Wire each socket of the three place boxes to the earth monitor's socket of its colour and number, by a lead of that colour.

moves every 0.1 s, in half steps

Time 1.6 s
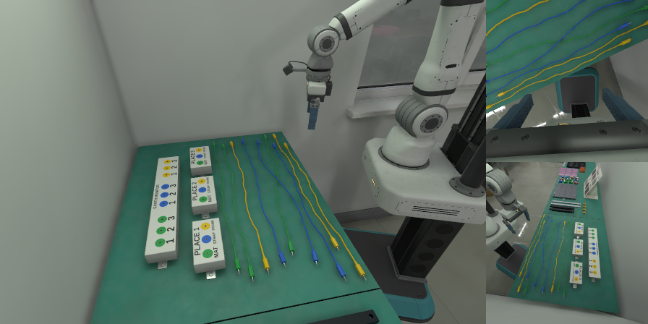C536 R552593438500600500518500598110e634492440

hold
B504500502
B514500509
B525500517
B533501526
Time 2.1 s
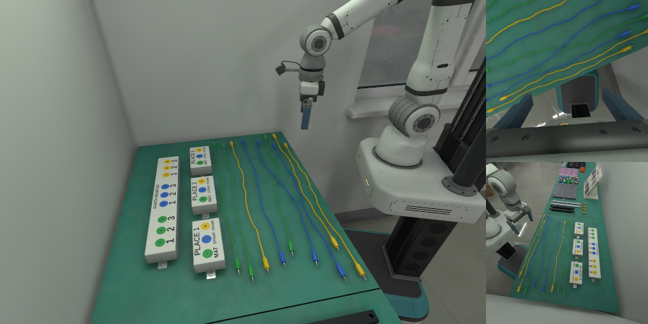C536 R545593437500600500517500599110e629492441

B536501531
B533501531
B524501526
B512502517
hold
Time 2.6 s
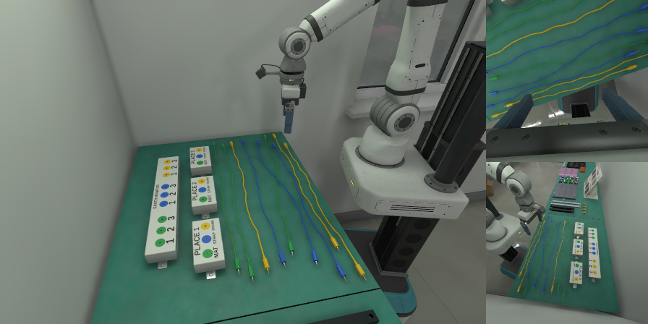C536 R532593433500600500510500599110e615492442

hold
hold
hold
B500500500
R500498500
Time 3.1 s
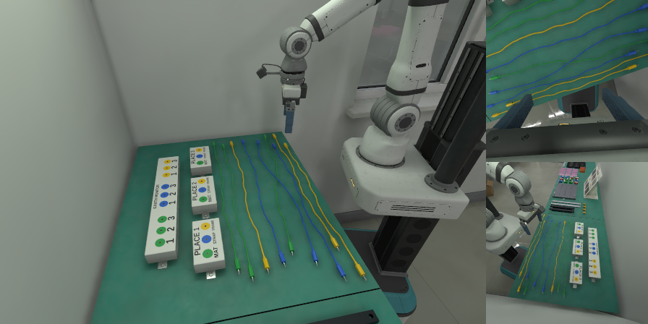C536 R533593433500600500510500599110e614492442

Re504508501
hold
Re508516500
R500498500e510520500
Re512524501
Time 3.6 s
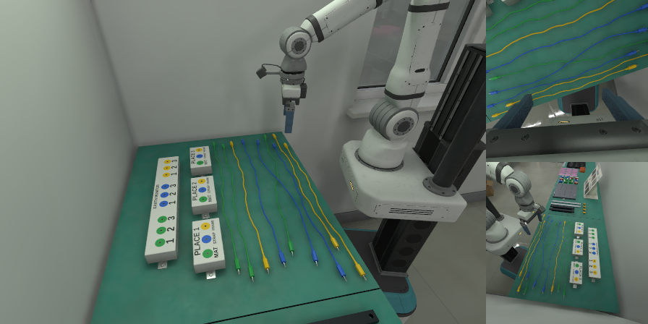C536 R533592433500600500510500599110e616496443

Re512524501
Re512528501
Re512532501
Re512534501
R500498500e512536501
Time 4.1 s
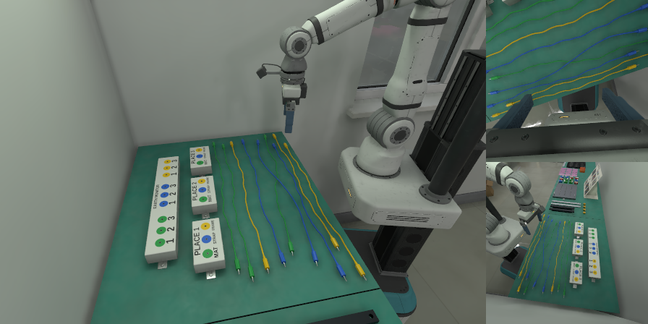C536 R533592433500600500510500599110e619504443

Re512538501
Re510540500
Re510540500
Re508540500
Re506540501
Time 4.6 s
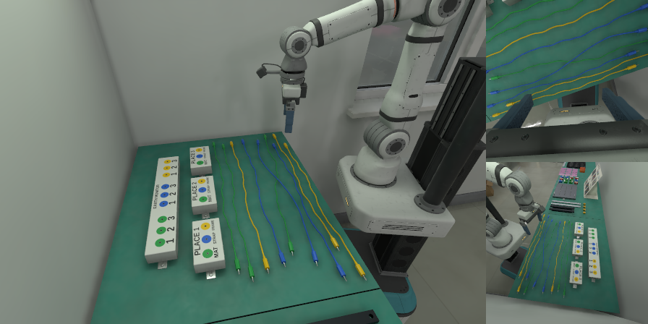C536 R533592433500600500510500599110e622514443

R498500500e506540501
R498500500e504540501
Re504540501
Re504540501
Re502540500
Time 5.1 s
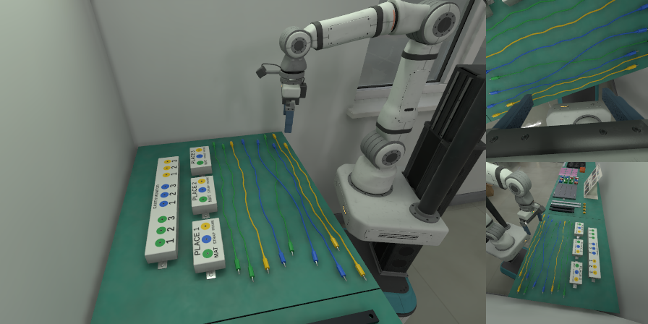C536 R533592433500600500510500599110e624525443

Re502540500
Re502540500
Re500540500
Re498540500
R498500500e498540500
